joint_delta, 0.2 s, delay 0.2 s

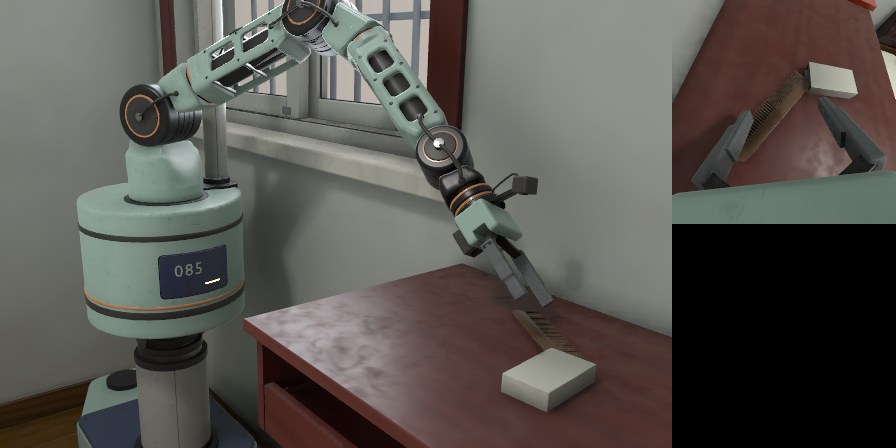R joints -31 59 -28 77 -17 2 20, 847 155 55, 77 -7 -63, 22 -90 37, 80. Torso joints 55. Camera 1332 -500 350, -78 57 -26, 58 81 1

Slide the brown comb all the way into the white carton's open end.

R524469520570390377394501
